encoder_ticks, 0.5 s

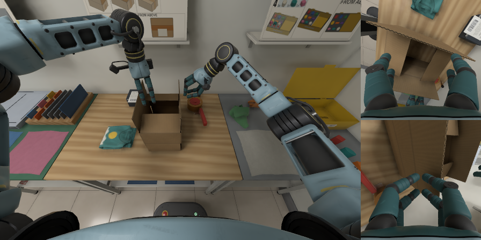R joints 72 21 -54 65 90 -83 -51, 594 -34 265, 3 61 -79, 3 79 61, 3, tips 19 -10 131, 19 10 131, -19 9 131, -19 -10 131. L joints 118 28 -112 78 -65 87 66, 539 146 316, 0 0 -100, 93 37 0, 112, tips 19 66 131, 19 -66 131, -19 -66 131, -19 66 131. Torso joints 764. Base. Head 0 52. Camera 131 0 638, 62 0 -79, 0 -100 0
2862,2285,1433,2788,3074,1098,1472,3,19,-10,131,19,10,131,-19,9,131,-19,-10,131,3385,2367,771,2938,1307,3040,2803,112,19,66,131,19,-66,131,-19,-66,131,-19,66,131,764,0,0,2048,2049,2635

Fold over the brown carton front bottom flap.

2862,2285,1433,2788,3074,1098,1472,3,19,-9,131,19,10,131,-19,9,131,-19,-10,131,3364,2358,795,2932,1291,3048,2620,112,19,66,131,19,-66,131,-19,-65,131,-19,66,131,764,0,0,2048,2049,2635
